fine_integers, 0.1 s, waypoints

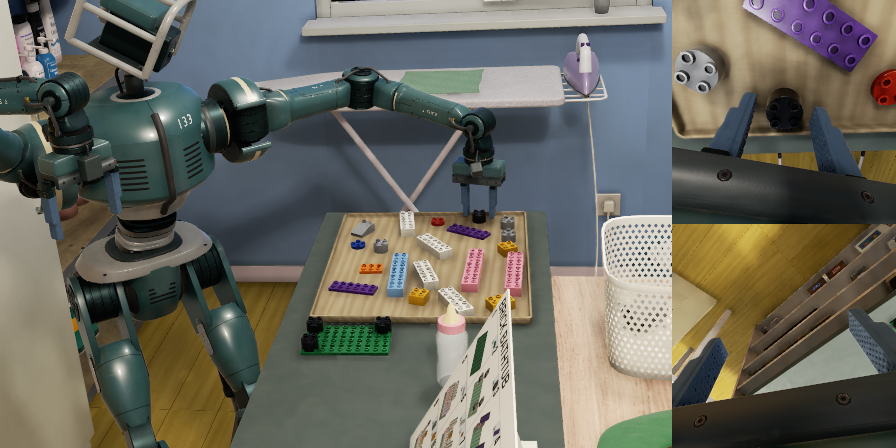R 433 -250 325, 1 0 -100, -35 94 -1, 110. L 280 675 30, 0 -1 -100, -82 -58 1, 49. Base. Camera 1961 -648 945, -80 45 -40, 52 85 -7
43320,-24966,32548,-5546,30860,-71,11000,27973,67511,2983,27823,-14427,51,4901,0,0,0

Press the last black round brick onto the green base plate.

43318,-24972,32547,-5469,30863,-65,11000,27965,67512,3023,27836,-14588,79,1801,-16,-2,-1
